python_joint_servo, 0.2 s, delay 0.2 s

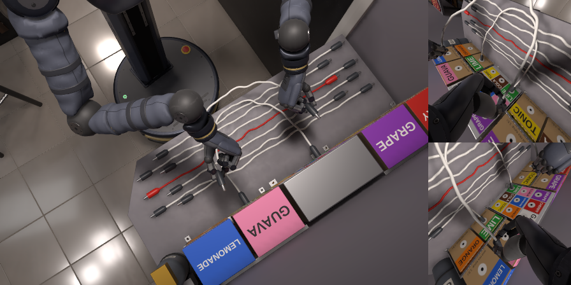R joints 30 19 -35 113 9 -90 -52, 571 -154 218, 57 -57 -59, 39 82 -41, 3, tips 14 34 124, 20 60 126, 6 45 62, -10 43 56, -22 42 51. L joints 35 33 -44 109 31 -72 -64, 583 151 180, 72 34 -60, -4 89 46, 4, tips 14 -33 125, 17 -59 126, 7 -45 62, -10 -43 56, -22 -42 50. Torso joints 841. Camera 637 -229 1117, -15 13 -98, 64 76 0
right.servo_j([0.532, 0.327, -0.610, 1.970, 0.153, -1.566, -0.899])
right.gripper.move(0.003)
right.move_thumb(0.014, 0.034, 0.124)
right.move_index(0.020, 0.060, 0.126)
right.move_middle(0.006, 0.045, 0.062)
right.move_ring(-0.010, 0.043, 0.056)
right.move_little(-0.022, 0.042, 0.051)
left.servo_j([0.615, 0.574, -0.773, 1.897, 0.542, -1.249, -1.109])
left.gripper.move(0.004)
left.move_thumb(0.014, -0.033, 0.125)
left.move_index(0.017, -0.059, 0.126)
left.move_middle(0.007, -0.045, 0.062)
left.move_ring(-0.010, -0.043, 0.056)
left.move_little(-0.022, -0.042, 0.050)
torso.move(0.841)

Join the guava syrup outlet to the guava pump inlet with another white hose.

right.servo_j([0.639, 0.312, -0.651, 1.753, 0.343, -1.444, -1.127])
right.gripper.move(0.000)
right.move_thumb(0.019, 0.060, 0.114)
right.move_index(0.021, 0.033, 0.113)
right.move_middle(0.006, 0.045, 0.063)
right.move_little(-0.021, 0.041, 0.051)
left.servo_j([0.727, 0.464, -0.847, 1.553, 0.669, -1.097, -1.369])
left.gripper.move(0.000)
left.move_thumb(0.020, -0.060, 0.114)
left.move_index(0.021, -0.033, 0.113)
left.move_ring(-0.011, -0.043, 0.056)
